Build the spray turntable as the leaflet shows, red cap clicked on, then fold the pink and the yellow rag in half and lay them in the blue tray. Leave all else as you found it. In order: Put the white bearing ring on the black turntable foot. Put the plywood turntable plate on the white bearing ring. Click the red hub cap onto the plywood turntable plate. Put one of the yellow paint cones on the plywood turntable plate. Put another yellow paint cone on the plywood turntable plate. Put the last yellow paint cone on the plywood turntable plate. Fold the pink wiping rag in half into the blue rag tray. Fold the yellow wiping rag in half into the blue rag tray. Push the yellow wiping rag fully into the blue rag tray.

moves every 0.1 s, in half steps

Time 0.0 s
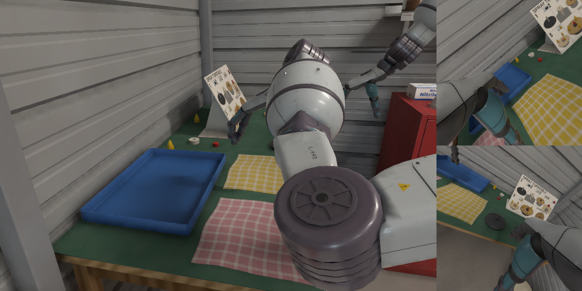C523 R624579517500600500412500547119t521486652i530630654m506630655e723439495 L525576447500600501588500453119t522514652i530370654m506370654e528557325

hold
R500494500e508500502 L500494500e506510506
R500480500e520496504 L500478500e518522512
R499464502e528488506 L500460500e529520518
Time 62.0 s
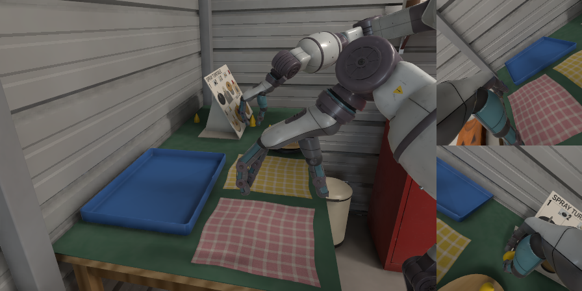C523 R533591537499600501403498524019t520537653i530576655m505576655e657512581 L526572377500600500597500476119t522514652i530370654m506370654e611564283

R605498516497466496500
R607498517497468496500
R607502517496476498500
R607504517498484499500e551382494
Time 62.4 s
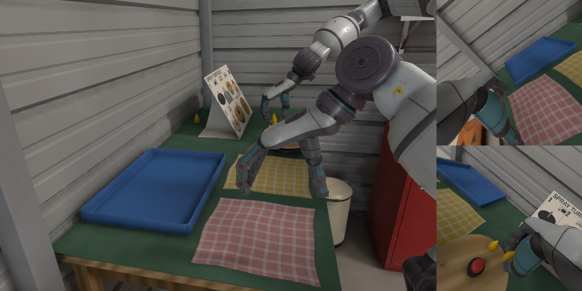C523 R555591540499600501400499504019t520537653i530576655m505576655e670483584 L526572376500600500597500476119t522514652i530370654m506370654e611564283

R601508516498492499500e544406490
R590514515
R573518513
R551518507
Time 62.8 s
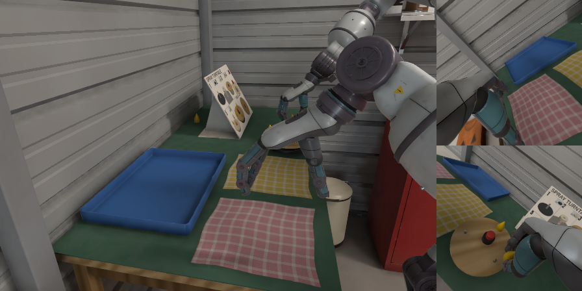C523 R572594542499600500400499502019t520537653i530576655m505576655e678467582 L526572376500600500597500476119t522514652i530370654m506370654e612564283

R527508505
hold
hold
hold
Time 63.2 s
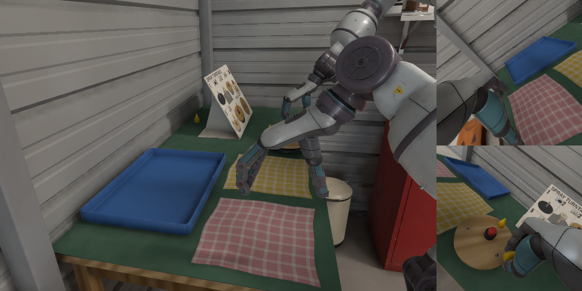C523 R575595542500600500400500502019t520537653i530576655m505576655e680466581 L526572376500600500597500476119t522514652i530370654m506370654e611564283

R500502479
R499504461
R498506462
R498506478
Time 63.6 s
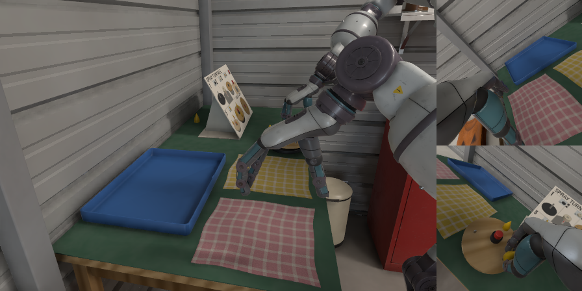C523 R575596536500600500400500502019t520537653i530576655m505576655e678469582 L526572376500600500597500476119t522514652i530370654m506370654e611564283

R499510490
R500512496
R500514500
R500512500
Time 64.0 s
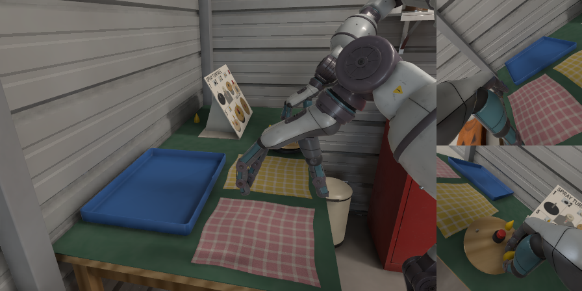C523 R575598535500600500400500502019t520537653i530576655m505576655e678472583 L526572376500600500597500476119t522514652i530370654m506370654e611564283

R500512500
R500510500
hold
hold
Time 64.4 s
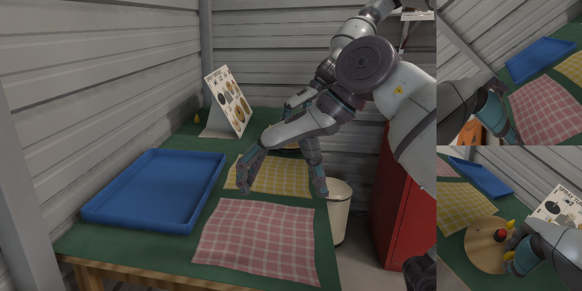C523 R575600535500600500400500502019t520537653i530576655m505576655e677473583 L526572376500600500597500476119t522514652i530370654m506370654e611564283

hold
Rt501507499i500496499m500497499
Rt499500500i500499500m500499500
Rt500499500i500501500m500501500
